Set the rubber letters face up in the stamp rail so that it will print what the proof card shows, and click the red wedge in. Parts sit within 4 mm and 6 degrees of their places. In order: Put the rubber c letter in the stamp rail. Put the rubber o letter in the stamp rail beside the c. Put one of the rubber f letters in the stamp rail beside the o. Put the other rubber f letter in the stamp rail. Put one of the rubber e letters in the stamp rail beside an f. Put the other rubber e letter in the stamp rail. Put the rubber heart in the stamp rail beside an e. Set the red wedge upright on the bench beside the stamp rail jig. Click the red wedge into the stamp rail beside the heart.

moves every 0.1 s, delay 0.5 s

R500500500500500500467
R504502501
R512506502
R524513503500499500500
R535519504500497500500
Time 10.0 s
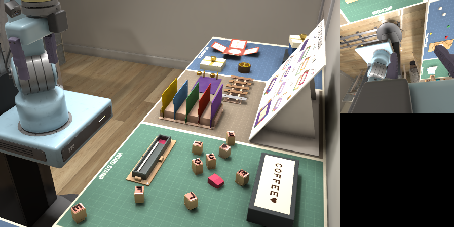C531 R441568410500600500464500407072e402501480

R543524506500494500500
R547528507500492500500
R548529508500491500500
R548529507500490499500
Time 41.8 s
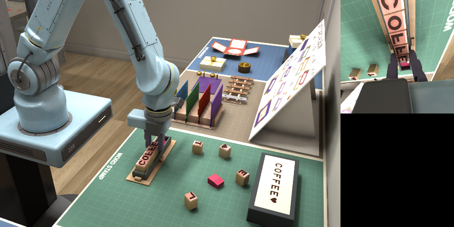C531 R493635427500600500406500535025e454519457

R509479495500501500500
R517479491500502500500
R530484484500506500500
R542489478500511500500
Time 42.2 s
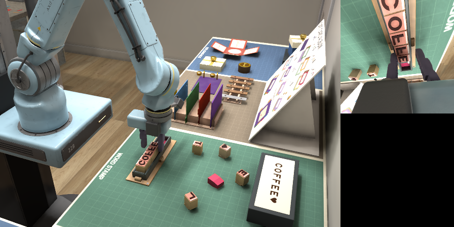C531 R493635427500600500406500535039e454519457

R548494474500515500500
R549497474500516500500
R549500473500517500500
R549504474500517499500
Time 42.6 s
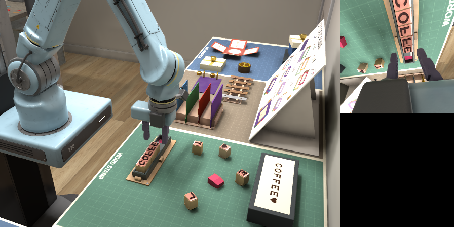C531 R497627425500600500407500537039e452517459

R548507474500516499500
R545510475500515499500
R537513479500511499500
R526513485500505499500
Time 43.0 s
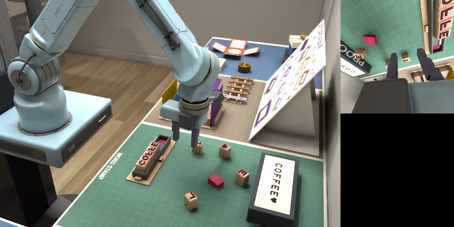C531 R517623414499600501416499555039e464527455

R515511492499502499500
R506508496
R501503499500500500500
hold
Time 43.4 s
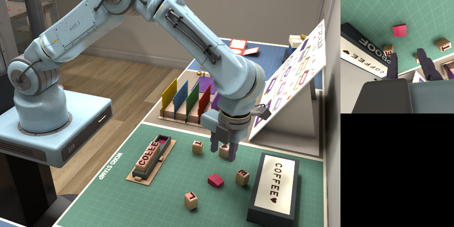C531 R535625404499600501430499571039e478544449

hold
hold
hold
R500505501
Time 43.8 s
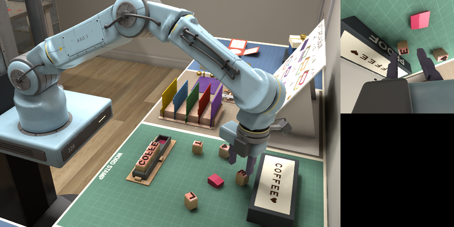C531 R545630399500600500436500577039e483553445

R500510501500499500500
R500513501
R499513501500500500488
R499509501
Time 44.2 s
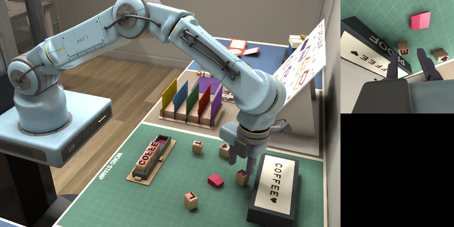C531 R545631399500600501436499577039e483554445

R500504501500500500461
R500501501
hold
hold
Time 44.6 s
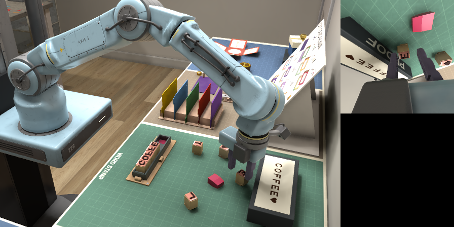C531 R545635399500600501435499576039e484555445

R499500500
R498494501500499500500
R496487504500496500500
R488483511500483500500
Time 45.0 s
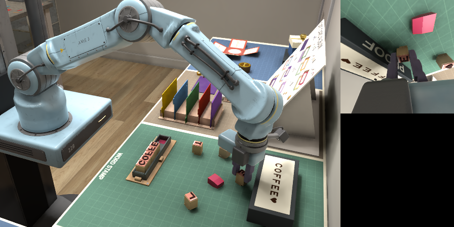C531 R545636399500600501435499576023e484556445

R480483518500469500500e479466505
R478486520500460500500e476467502
R481490519500454500500
R483494519500452500500
R481494519500452500500
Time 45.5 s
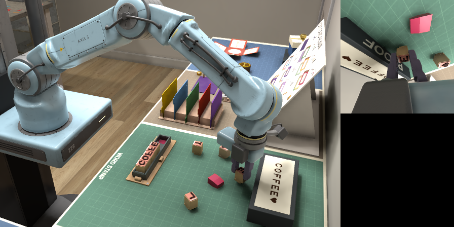C531 R544634400500600501433499575023e483553446

R480494519500452500500
R480495518500452500500
R479496518500452500500
R478496518500452500500
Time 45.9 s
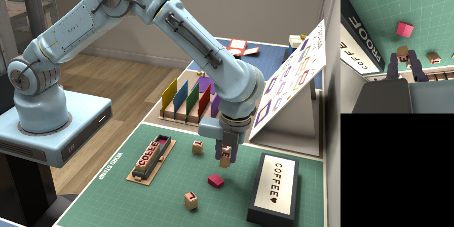C531 R535628408500600501404500527023e474540447

R477496517500451500500
R476497516499451500500
R477498514499452500500
R476498514500453500500
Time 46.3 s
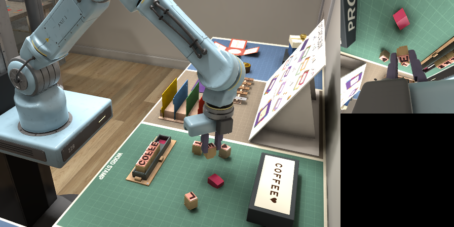C531 R527626416500600501410501457023e465531447

R476499513500453500500
R476499512500452500500
R476500511500452500500
R476501510500452501500e480493492
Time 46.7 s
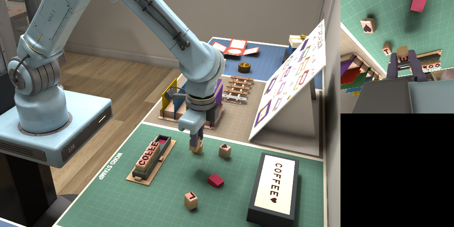C531 R519624423500600501453501412023e455524446

R475502510500453500500e480494492
R473505510500456500500e482494494
R475510509500467500500e488497495
R481514506500480500500
